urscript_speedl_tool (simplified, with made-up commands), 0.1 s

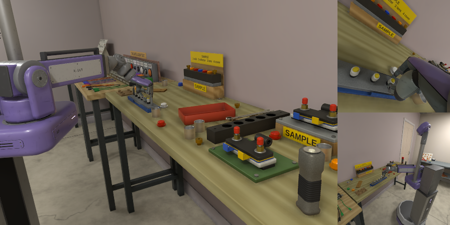R -132 337 1366, 6 100 3, 100 -7 7, 0, tips 16 36 120, 16 65 122, 7 33 70, -7 29 65, -17 30 57. Base. Camera 387, -2 29 96, 100 8 0

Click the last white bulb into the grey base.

speedl(in_tool([0.000, 0.000, 0.000, 0.00, 0.00, 0.00]), a=5)
rq_move(255)
set_thumb([-0.003, -0.035, 0.015])
set_index([-0.005, 0.013, 0.005])
set_middle([0.001, 0.021, 0.078])
set_ring([-0.004, 0.010, 0.070])
set_little([-0.012, 0.005, 0.063])
set_base([0.000, 0.000, 0.00])
